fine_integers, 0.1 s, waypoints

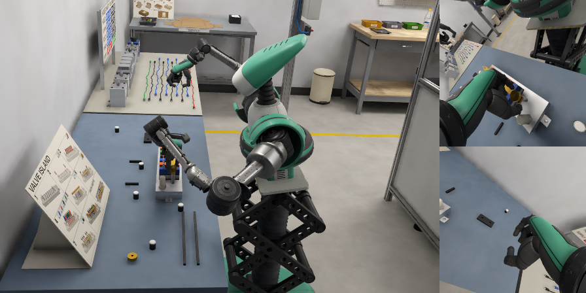R 379 -419 224, 0 2 -100, 100 0 0, 16, tips 17 25 106, 17 68 108, 7 44 74, -10 40 66, -21 39 59. L 404 120 106, 0 0 -100, 46 89 0, 26, tips 15 -18 124, 15 -76 126, 6 -44 73, -10 -40 65, -21 -39 57. Base. Camera 421 1564 897, -11 -89 -44, -99 9 7
37947,-41854,22429,-22178,-22125,-215,1578,1725,2515,10627,1735,6818,10785,664,4368,7361,-974,4000,6619,-2148,3944,5934,40419,12003,10609,7390,30507,25,2629,1545,-1827,12423,1484,-7557,12562,582,-4355,7316,-967,-4008,6520,-2149,-3903,5712,0,0,0

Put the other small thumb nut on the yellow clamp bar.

37951,-41806,22385,-22180,-22127,-216,1682,1720,2524,10619,1733,6822,10781,665,4366,7325,-980,3987,6552,-2101,3948,5941,40413,12192,11964,7388,30507,24,2750,1628,-1810,12418,1472,-7521,12562,596,-4358,7445,-979,-4067,6526,-2150,-3903,5938,-6,-40,0
